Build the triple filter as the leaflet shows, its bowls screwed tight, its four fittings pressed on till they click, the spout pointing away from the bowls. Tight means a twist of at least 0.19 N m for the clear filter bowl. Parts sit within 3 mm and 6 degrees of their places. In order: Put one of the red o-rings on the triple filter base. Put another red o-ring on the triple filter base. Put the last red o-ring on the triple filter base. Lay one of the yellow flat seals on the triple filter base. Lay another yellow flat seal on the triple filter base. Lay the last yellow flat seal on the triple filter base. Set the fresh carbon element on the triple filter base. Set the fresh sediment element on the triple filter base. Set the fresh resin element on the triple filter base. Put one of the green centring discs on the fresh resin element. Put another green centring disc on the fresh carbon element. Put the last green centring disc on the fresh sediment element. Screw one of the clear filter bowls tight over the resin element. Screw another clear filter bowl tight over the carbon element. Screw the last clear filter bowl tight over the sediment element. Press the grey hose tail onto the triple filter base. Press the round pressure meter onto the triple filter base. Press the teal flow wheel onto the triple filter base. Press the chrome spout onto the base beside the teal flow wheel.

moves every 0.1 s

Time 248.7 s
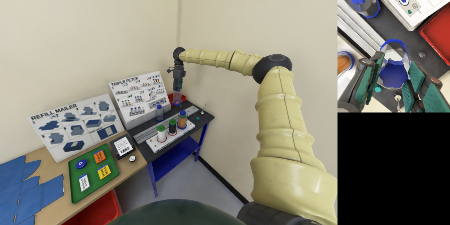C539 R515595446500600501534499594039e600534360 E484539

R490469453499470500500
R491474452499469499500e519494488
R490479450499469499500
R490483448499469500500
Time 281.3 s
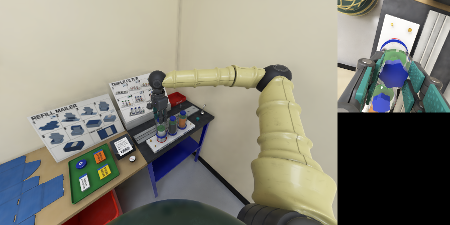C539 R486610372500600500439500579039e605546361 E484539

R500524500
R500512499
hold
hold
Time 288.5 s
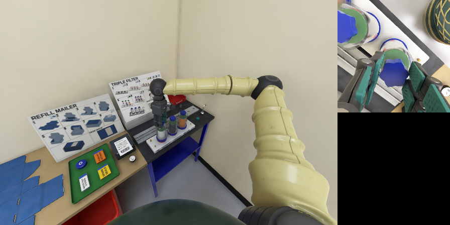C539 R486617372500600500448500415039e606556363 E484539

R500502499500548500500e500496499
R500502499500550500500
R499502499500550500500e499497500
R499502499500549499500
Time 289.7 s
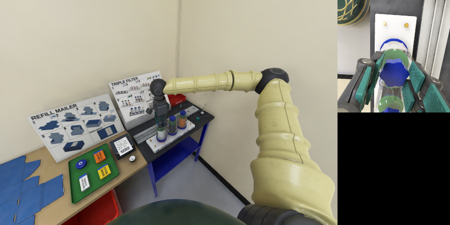C539 R486617372500600500467500594039e605548362 E484539

R498501500499550500500
R497501500499550500500e497495500
R498501500499550500500
R498501500500550500500
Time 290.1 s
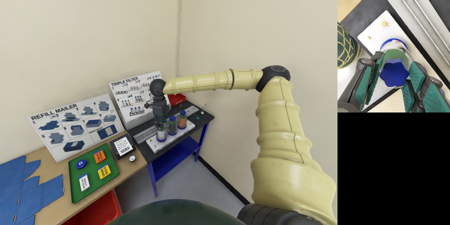C539 R486617372500600500541500591039e605545361 E484539

R498501501500550500500e498496500
R498501501500550500500
R498501501500550501500
R498501501500549501500
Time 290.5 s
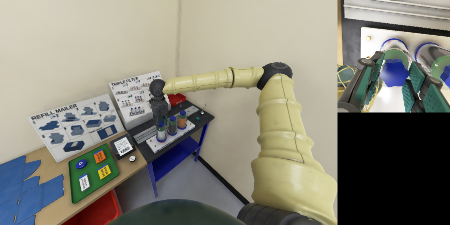C539 R486618372500600500593500538039e604542361 E484539

R499501501500550501500e499494498
R499501501500550501500
R499501501500549501500
R499501501500549500500e499495499
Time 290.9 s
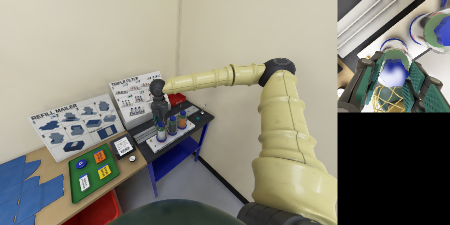C539 R486617372500600500593500464039e603538360 E484539

R499501501500550500500
R500501501500539500500
R500501501501523500515
R500501501501511500512
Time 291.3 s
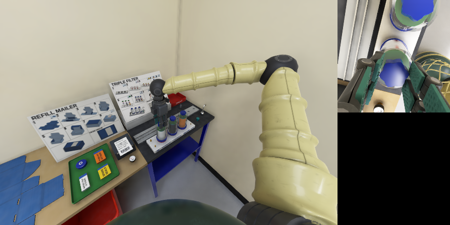C539 R486618372500600500559500420041e603535359 E484539

R500501500500504500500
R499500499500501500500
hold
R500499500500485500500
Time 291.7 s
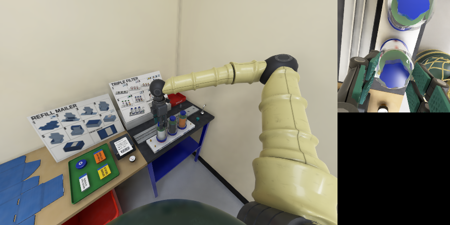C539 R485618372500600500556500417051e603535359 E484539

R500500500500464500500e503509502
R500500500500452500500
R500500500500450500500
R499499500500450500500e503509502
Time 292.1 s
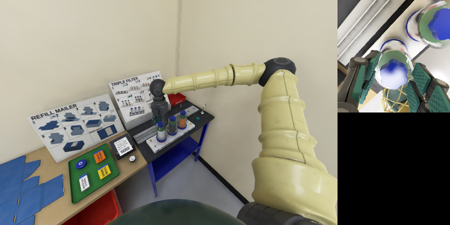C539 R486618372500600500595500468051e603538359 E484539

R499500499500450500500
R500501500500450500500
R500500500500450500500e502510502
R500500499500451500500
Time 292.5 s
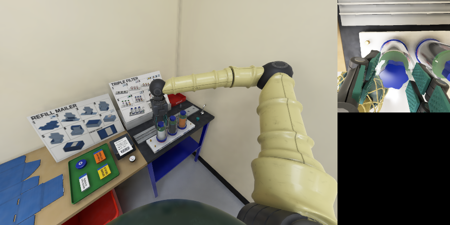C539 R486618372500600500594500535051e604542361 E484539

R500500500500451500500
R499499500500451500500e502508502
R499500500500450500500
R500501500500450500500
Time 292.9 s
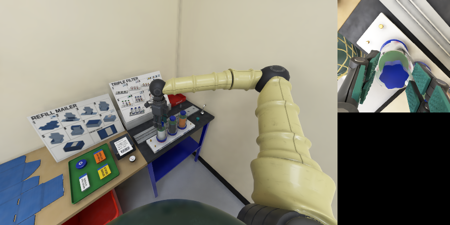C539 R485618372500600500535500594051e604546361 E484539

R500500500500450500500e502507501
R500500499500451500500
R500500499500451500500
R499500500500450500500e500509502
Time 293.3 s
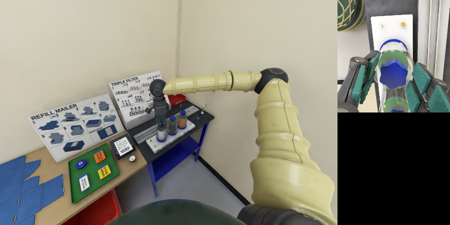C539 R486618372500600500460500592051e605548362 E484539

R499500500500450500500
R500500500500451500500
R500500500500450500500
R499500499500450500500e499509502
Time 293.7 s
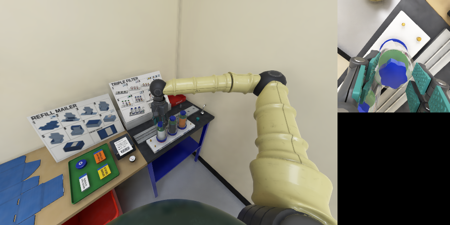C539 R486618372500600500407500538051e605551362 E484539

R499500500500450500500
R500500500500450500500
R500500499500451500500
R500499499500450500500e500507501
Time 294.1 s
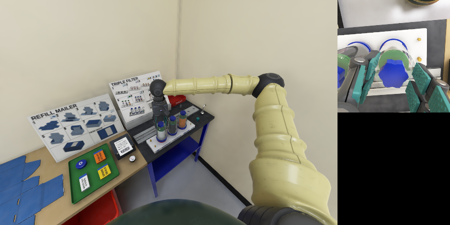C539 R486618372500600500407500463051e605554363 E484539

R500499500500450500500
R500500500500451500500
R499501500500460500500e500505501
R499500499500480500500
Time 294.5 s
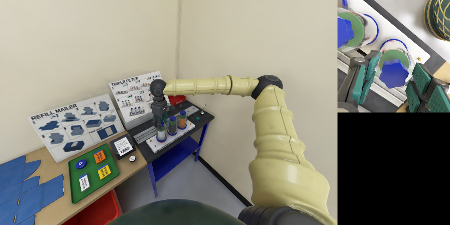C539 R486618372500600500454500411051e606556363 E484539

hold
R500499500501500500500
hold
R499500500500500500500
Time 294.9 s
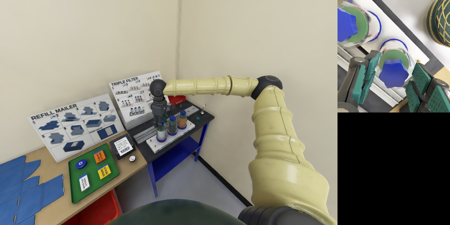C539 R486618372500600500458500409052e606556363 E484539

hold
R500500500500500500474
hold
hold
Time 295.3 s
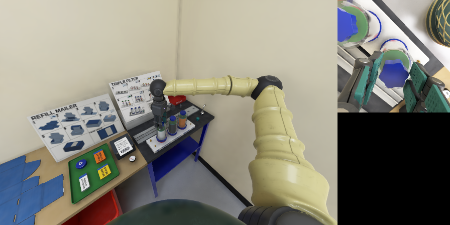C539 R486618372500600500458500409039e606557363 E484539

hold
R499499500500510500500
R499499500500529500500
R499499499500543500500e499498500
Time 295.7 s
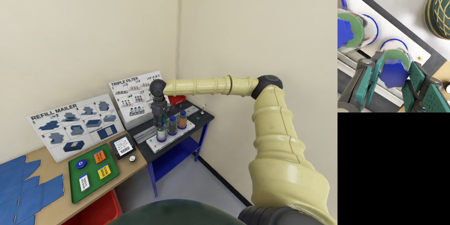C539 R486618372500600500440500420039e606555363 E484539

R499499499500549500500
R499499499500549500500
R499499499500549500500
R499499499500549500500e501495499
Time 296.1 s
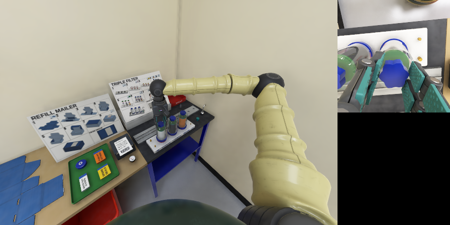C539 R486618372500600500402500482039e605553363 E484539

R499499499500549500500
R499499499500549500500
R499499499500549500500e498497500
R498499499500548500500
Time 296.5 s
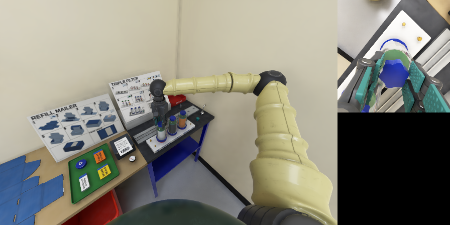C539 R486618372500600500416500555039e605551362 E484539

R498499499500548500500
R498499500500549500500
R498499500500549500500e500494499
R498499500500549500500
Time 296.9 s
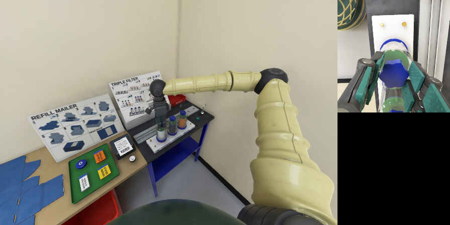C539 R486618372500600500476500597039e605548362 E484539

R498499500500550500500e500494499
R498499500500550500500
R498499500500551500500
R498499500500551500500e499494499
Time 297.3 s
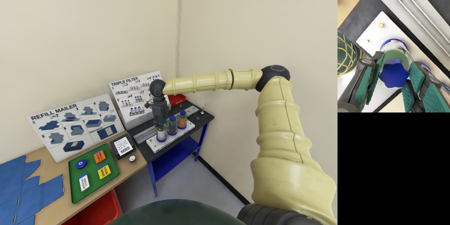C539 R486618372500600500551500586039e604544361 E484539

R498499500500551500500
R498499501500551500500
R499499501500552500500e500492498
R499499501500551500500
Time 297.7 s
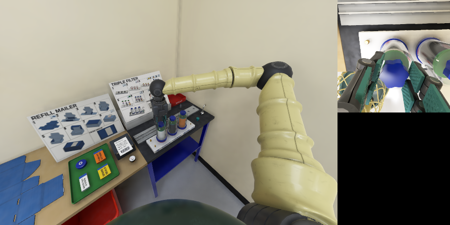C539 R486618372500600499597500524039e604542361 E484539

R499499501501552500500e499494499
R499499501500552500500
R499499501500551500500
R499499501501550500500
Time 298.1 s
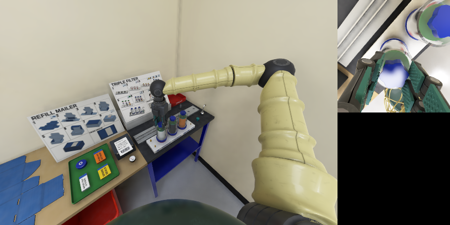C539 R486619372500600499585500448039e603538360 E484539

R499499501500540500500e498493498
R499498501500524500514
R499498500500511500513
hold
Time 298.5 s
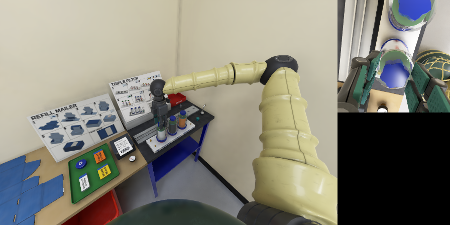C539 R485618372499600500557500418053e603535359 E484539

hold
R500500500
R500500500500485499500
R500500500500464500500e501508502
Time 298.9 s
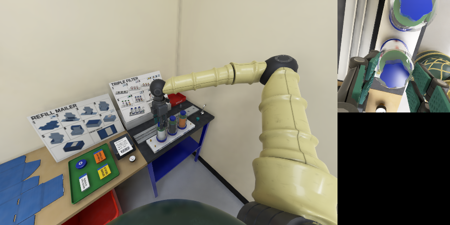C539 R486618372500600500564500423052e603536359 E484539

R500500500500453500500
R500501500501451500500
R499500499501451500500e502510503
R499500499500451500500
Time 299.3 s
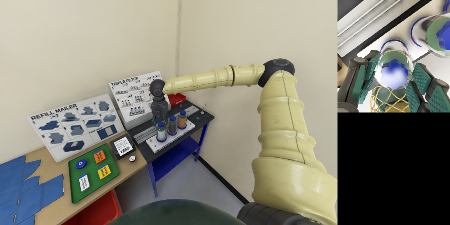C539 R485618372500600500599500486052e604540360 E484539

R500500500500450500500
R500500500500450500500e503508501
R500500500500451500500
R500500500500451500500
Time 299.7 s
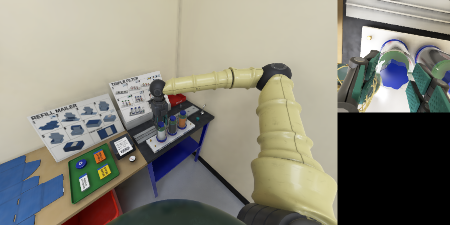C539 R486618372500600500581500559052e604543361 E484539

R500499500500451500500e501509502
R500500499500450500500
R500500500500451500500
R499500500500451500500e500508502
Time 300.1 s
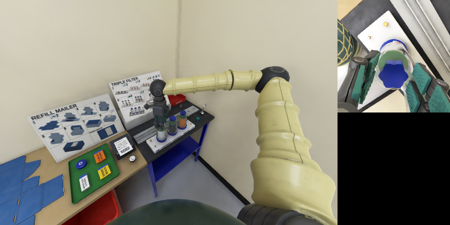C539 R486618372500600500518500598052e605546361 E484539

R499500499500450500500
R500500499500450500500
R500500500500451500500e500506501
R499500500500451500500
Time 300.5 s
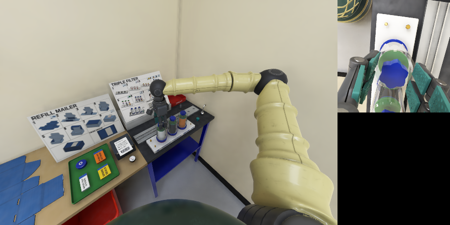C539 R486618372500600500444500583052e605550362 E484539

R499500500500451500500e500509502
R500499500500450500500
R500500500500450500500
R499500499500451500500
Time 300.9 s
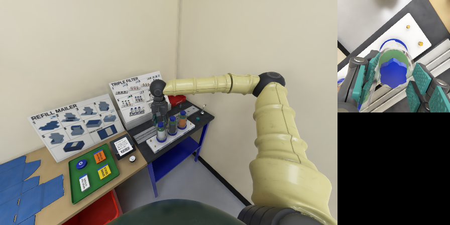C539 R486618372500600500402500521052e605553362 E484539

R499500499500451500500e500507501
R500500500500451500500
R501500500500451500500
R500499500500450500500e501506501
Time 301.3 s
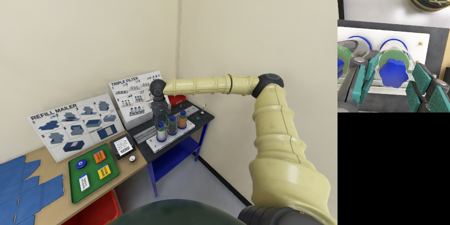C539 R486618372500600500414500448052e605554363 E484539

R499500499500450500500
R499501500500460500500
R500500500501480500500
hold
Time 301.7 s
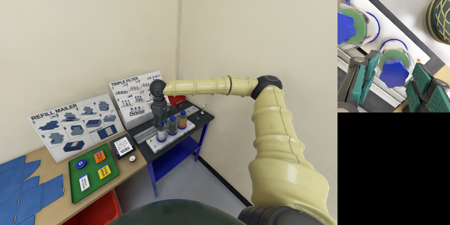C539 R486618372500600500455500411052e606556363 E484539

R499499499500500500500
R499500500
R500500500500500500474
hold
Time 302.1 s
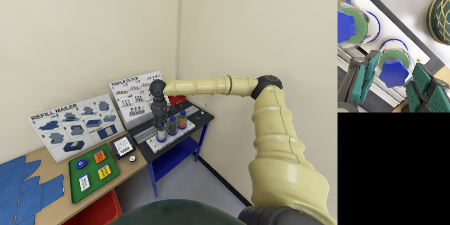C539 R486618372500600500456500410052e606556363 E484539

hold
hold
hold
hold
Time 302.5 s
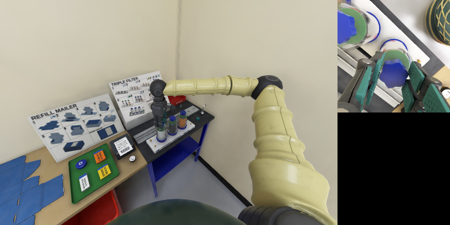C539 R486618372500600500456500410038e606556363 E484539

R499500500500510500500
R499500500500530500500e501500500
R499500500500544500500
R499500500500549500500
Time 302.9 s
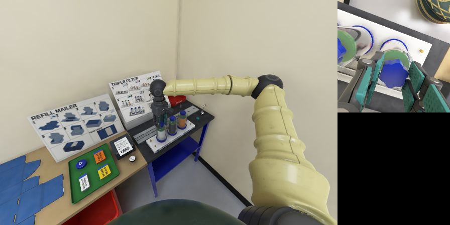C539 R486618372500600500419500442038e606555363 E484539

R499500500500550500500e501495499
R499500500500549500500
R499500500500549500500e499497500
R499500500500549500500
